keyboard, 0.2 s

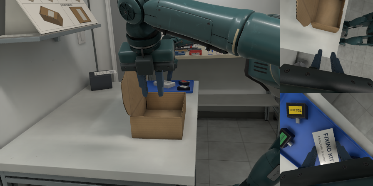R 94 365 1264, -15 98 16, 75 0 66, 54. L 16 186 584, 8 92 37, 98 0 -21, 26. Base. Camera 387, -2 31 95, 100 8 0

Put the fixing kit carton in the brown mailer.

R> d3 r32 s11 e1 x10
